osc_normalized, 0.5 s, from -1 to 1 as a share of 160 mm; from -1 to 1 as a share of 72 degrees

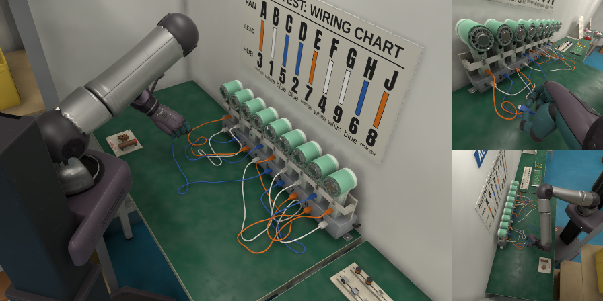R 522 -92 80, 42 -19 -89, -40 -92 0, 3, tips 18 33 108, 18 55 110, 7 45 62, -10 43 55, -22 42 51. Base. Camera -459 -472 901, 73 17 -66, 24 -97 1

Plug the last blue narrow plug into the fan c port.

[-0.307, -0.500, 0.009, -0.018, -0.017, -0.164, 1.00, -0.011, -0.063, 0.038, -0.012, 0.055, 0.044, 0.000, 0.000, 0.000, 0.000, 0.000, 0.000, 0.000, 0.000, 0.000, 0.000, 0.000, 0.000]
